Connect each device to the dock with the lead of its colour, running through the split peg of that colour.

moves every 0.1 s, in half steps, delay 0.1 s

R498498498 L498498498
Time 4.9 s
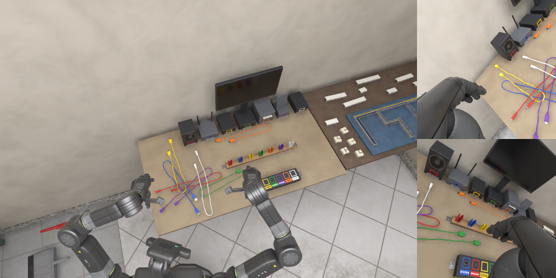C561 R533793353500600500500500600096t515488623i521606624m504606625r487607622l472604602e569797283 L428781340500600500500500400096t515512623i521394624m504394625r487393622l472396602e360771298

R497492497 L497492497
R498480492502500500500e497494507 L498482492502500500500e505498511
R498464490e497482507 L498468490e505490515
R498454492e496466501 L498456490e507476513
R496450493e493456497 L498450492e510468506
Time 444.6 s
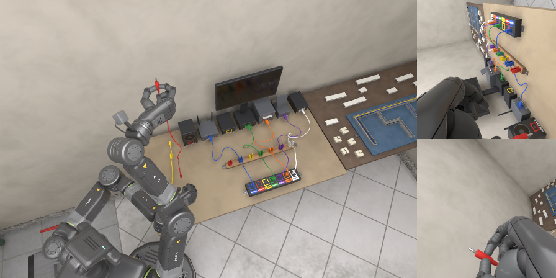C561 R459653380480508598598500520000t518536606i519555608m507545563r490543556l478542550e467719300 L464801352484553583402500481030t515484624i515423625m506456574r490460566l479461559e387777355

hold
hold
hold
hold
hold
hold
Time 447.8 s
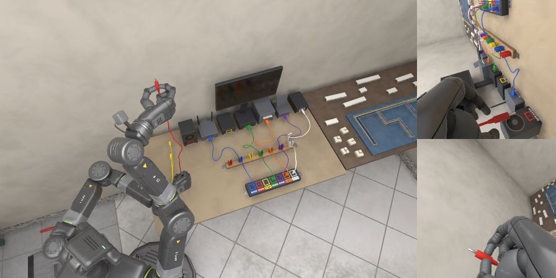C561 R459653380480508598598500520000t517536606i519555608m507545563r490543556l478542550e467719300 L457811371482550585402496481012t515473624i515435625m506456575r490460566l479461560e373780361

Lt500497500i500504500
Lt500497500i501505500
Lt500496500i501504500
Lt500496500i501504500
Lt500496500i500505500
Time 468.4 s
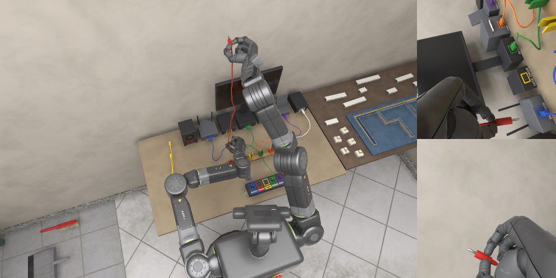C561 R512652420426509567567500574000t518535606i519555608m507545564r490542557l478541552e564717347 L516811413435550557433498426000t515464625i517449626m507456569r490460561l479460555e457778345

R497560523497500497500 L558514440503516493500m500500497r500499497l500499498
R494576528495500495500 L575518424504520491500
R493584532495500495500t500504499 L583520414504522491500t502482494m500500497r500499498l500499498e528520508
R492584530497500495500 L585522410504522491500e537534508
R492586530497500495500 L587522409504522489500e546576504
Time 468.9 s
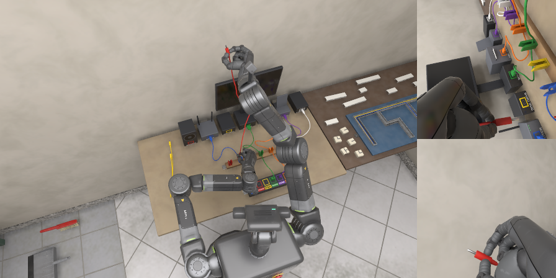C561 R510669427427513567567500574000t518535606i519555608m507545564r490542557l478541552e570728362 L533815398448552567423504437000t514464624i517449625m507456565r490459557l478459552e461783346

R492586530495498495500e526556543 L585524412504522489500m500499499r500499499l500499499e547590500
R492588528495498495500e525556540 L575532420504520491500e547596490
R493590524497500497500e524558536 L565544431504518491500t503484495i503515494m500499499r499498499e542608476
R493584516497500497500e523556532 L545564451503512493500t502486496i502513495e527614465
R495572507e520550524 L523572474502506498500t502491497i501508497e511604457
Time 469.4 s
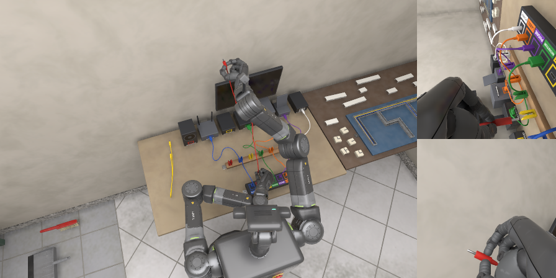C561 R509693435427518566567500574000t518535606i519555608m507545564r490542557l478541552e577744374 L554824376467554577413514453000t514465625i517449625m507455563r490458556l478458551e473806344

R496558499e518542518 L508570488e500592453
R497546497 L501562494500502500500m500500501r500500501l501501501e494578452
R497526497 L499538496e495550466
hold
hold
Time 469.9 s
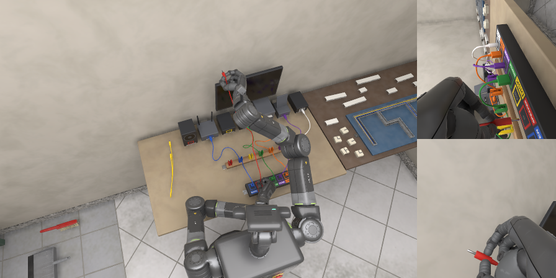C561 R508708436427519566567500574000t518535606i519555608m507545564r490542557l478541552e582754379 L558840373470554578412515455000t514465624i517449626m507455563r490457557l478459551e474828333

hold
hold
hold
L498498498
R498498498
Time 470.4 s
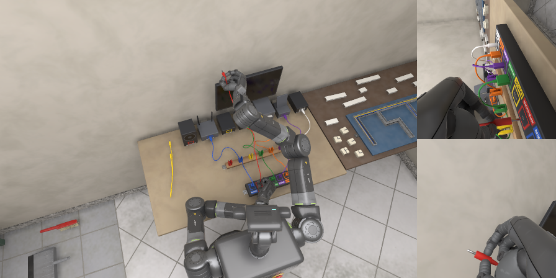C561 R508708436427519566567500574000t518535606i519555608m507545564r490542557l478541552e582754379 L558840373470554578412515455000t514465624i517449626m507455564r490457557l478459552e474828333

L500498498
hold
hold
hold
L499500496506500499500
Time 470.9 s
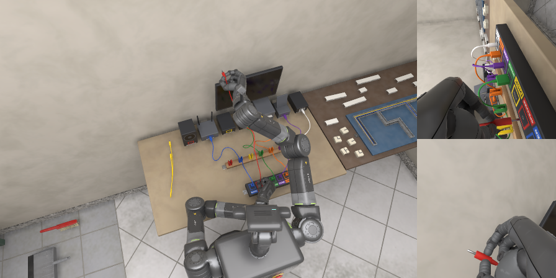C561 R508708437427519566567500574000t518535606i519555608m507545564r490542557l478541552e582754379 L558840373470554578412515455000t514465624i517449626m507455564r490457557l478459552e474828333

L501502496510500498500e497520486
L499504496512500497500e497528478
R497496497 L499504496510500498500
L499506496506500499500e498522482
L500508498e500524480
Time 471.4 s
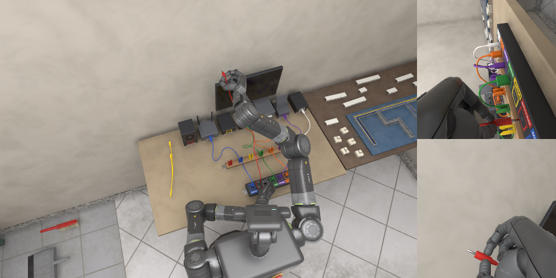C561 R508708437427519566567500574000t518535606i519555608m507545564r490542557l478541552e582754379 L558841373471549582412520457000t514465624i517449626m507455564r490457557l478459552e473832330

L498510498e500522480
L498508498e499518484
Rt501504498i500496498
Lt503490498i502510497m500500501
L500502498t503488497i502512496m499500500
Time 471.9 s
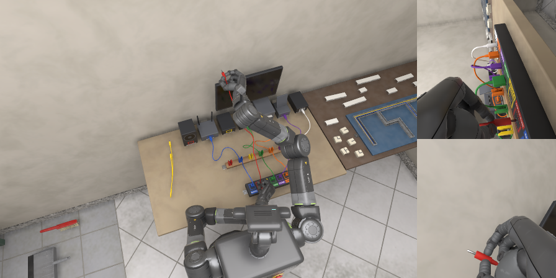C561 R508708437427519566567500574001t518534606i519555608m507545564r490542557l478541552e582754379 L558844373471548583412520457000t513465624i517448626m507455564r490457557l478459552e473837326

Lt503487496i502513495m500500499r500500499l500499500
Lt503485495i502515494
Lt504483494i503516493
Lt504480494i503516493r500499499l500500499
Lt504479493i503516493
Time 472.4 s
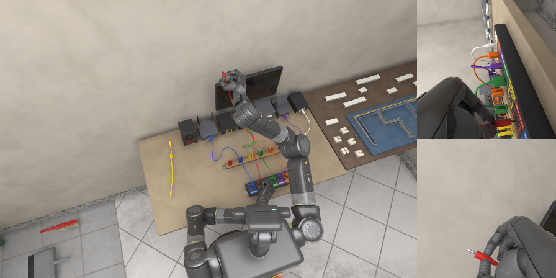C561 R508708437427519566567500574000t518535606i519555608m507545564r490542557l478541552e582754379 L558844373471548583412520457000t512466625i517451625m506455563r490458556l478458551e474837326

hold
hold
hold
hold
L497502497e500508490
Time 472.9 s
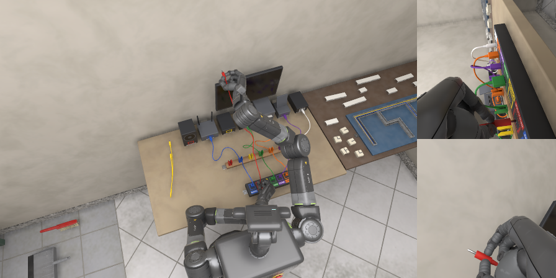C561 R508708437427519566567500574000t518535606i519555608m507545564r490542557l478541552e582754379 L558844373471548583412520457000t512464625i517450625m507455563r490457556l478458551e474837326

L497506495e500516484
L497508495e500518482
L497508497e500516484
Le499510488
hold
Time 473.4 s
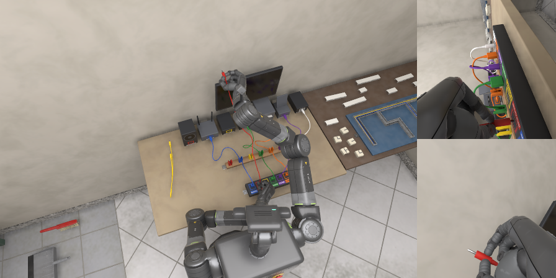C561 R508708437427519566567500574000t518535606i519555608m507545564r490542557l478541552e582754379 L558845372471548583412521457000t512464625i517450625m507455563r490457556l478458551e474840322

hold
hold
hold
L497506497t505479493i503519491
L497508497t506478493i504520491e501514485
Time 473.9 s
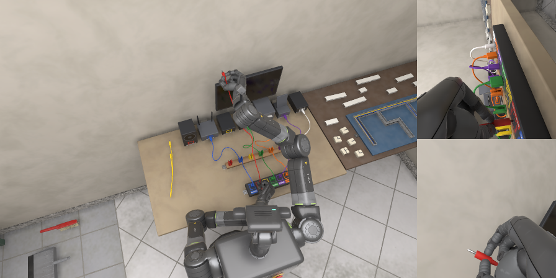C561 R508708437427519566567500574000t518535606i519555608m507545564r490542557l478541552e582754379 L558845372471548583412521457000t511464625i517450625m507455563r490457556l478458551e474841322

L497510497e503520477
L497512497t506479492e502518479
Lt506481493i504520491e499510488
Lt505489497i502510496m500500501r500500501l501500501
Lt506494499i501506498m500500502r500501502l501501502
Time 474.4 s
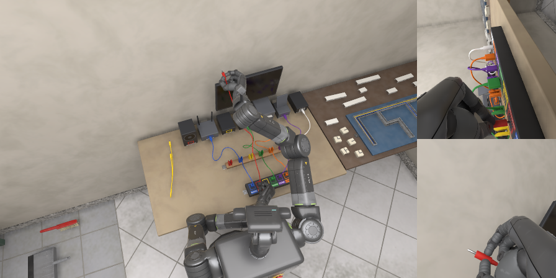C561 R508708436427519566567500574000t518535606i519555608m507545564r490542557l478541552e582754379 L558846371471548583412521457000t510459623i517454624m507455563r490457556l478458551e475844318

Lm500501504r500502503l501501503
L495502503t506493498m500501504r500501503l501501503
Lr500501503
Lm500500502l500501502
hold
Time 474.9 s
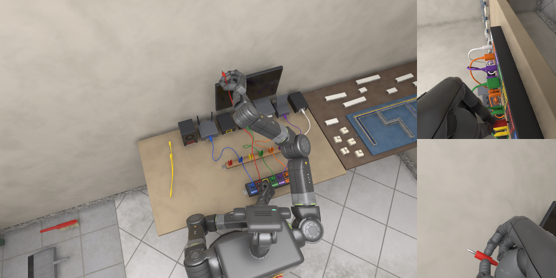C561 R508708436427519566567500574000t518535606i519555608m507545564r490542557l478541552e582754379 L558846371471548583412520457000t509460624i518454624m507456567r490458560l479459554e475845318

hold
hold
hold
hold
L498498500t506494499i500503499m500500502r500500502l501500501
L500496498t505498500i500498501m500500503l500500502
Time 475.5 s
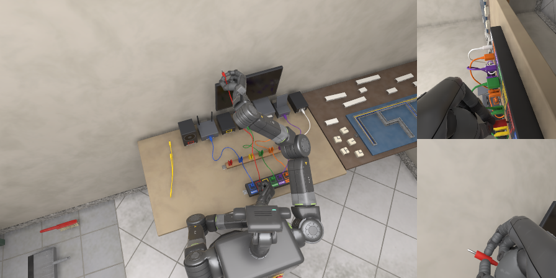C561 R508708436427519566567500574000t518535606i519555608m507545564r490542557l478541552e582754379 L558846371471548583412520457000t509460624i518454624m506456569r490459561l478460555e475845318

L500496498t504503501i499494502m500500504r500500502l500501502
L498496498t504508501i499489502m500500503r500500502l500500502
L496496501497506505500t504514501i498484501m500500503r500500502
L495496503492510512500t504515500i498484499r500500502l501500502
L493492506489514517500t502510500i499490499
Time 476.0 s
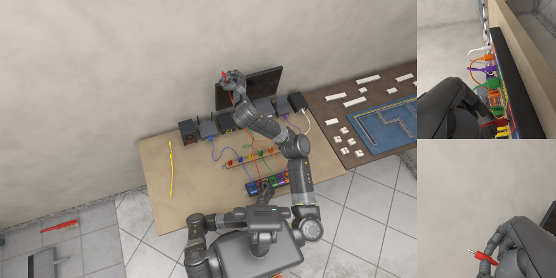C561 R508708437427519566567500574000t518535606i519555608m507545564r490542557l478541552e582754379 L558846371472549583410517459005t514469625i516443626m506456574r490459564l478461558e474844318

L493490506488516519500t500502500i499496500r500501501
L493492506489514517500t500496500r500501501
L495494503490512512500
hold
L498496498498502502500
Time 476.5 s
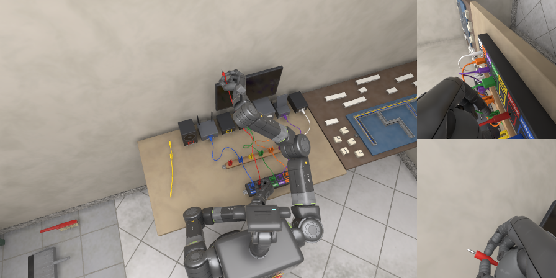C561 R508708437427519566567500574000t518535606i519555608m507545564r490542557l478541552e582754379 L557845373474553581405501469011t516471625i515436626m507456574r490460566l479461559e471838324

hold
L500498498
Lt499497500i500504500
Lt500495500i501507500
L501498496t500495500
Lt500495500i501507500
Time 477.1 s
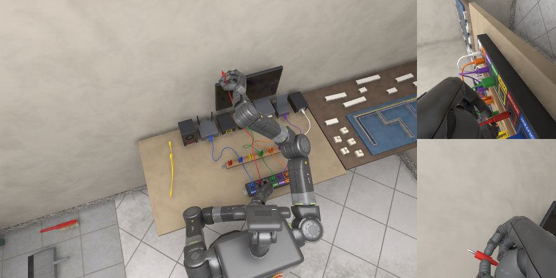C561 R508708437427519566567500574000t518535606i519555608m507545564r490542557l478541552e582754379 L557845373474553581405500469004t515468625i516440626m507456574r490460566l479461559e471838324

Lt500495500i501506500
Lt500495500i501507499
L500500498i500503499
L499504496t500494498i501508497m500500499
L499508494t501487495i503515495m500500497r500500497l500500498
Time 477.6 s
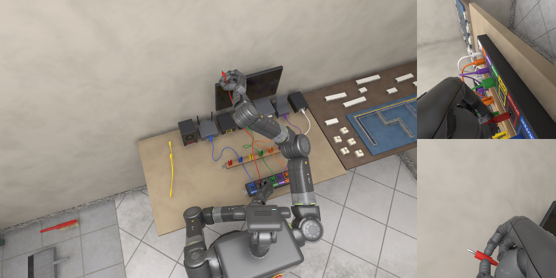C561 R508708437427519566567500574000t518535606i519555608m507545564r490542557l478541552e582754379 L557845373474553581405500469000t515464625i516445626m507456574r490460566l479461559e472838324

L497510495t502483494i503519493
L497512495m500500497r500500497l501500497
Lm500500497r500500497l501499497
L495512497m500500497r500500497
Lm500500497r500500497l500500498
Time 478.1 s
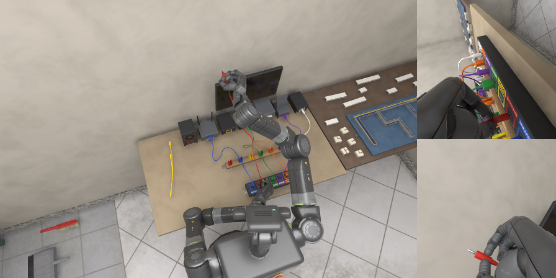C561 R508708437427519566567500574000t518535606i519555608m507545564r490542557l478541552e582754379 L557845372475552582405501470000t514462624i517446626m507456570r490460562l479460556e471839324

Lm500500497r500500497l500500498
Lt503482493i503522491m500500497l500500498
L494514499t504473488i505531485m500500497r500499498l500499498
L494516499t505472487i506532484m500500497
L493516497m500499498r499499498l500499499
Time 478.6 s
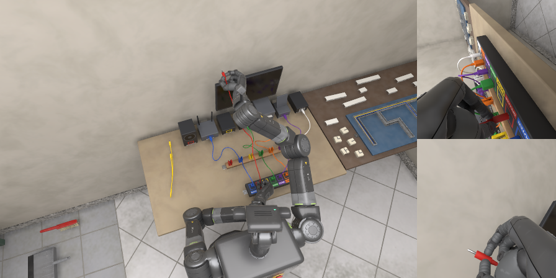C561 R508708437427519566567500574000t518535606i519555608m507545564r490542557l478541552e582754379 L557846373475552581405501470000t514461624i516446626m507456565r490460558l479460553e471839323

L495514497t505472487m500499498r499499499l500499499
L495516497
hold
Lt505472487r500499499
hold
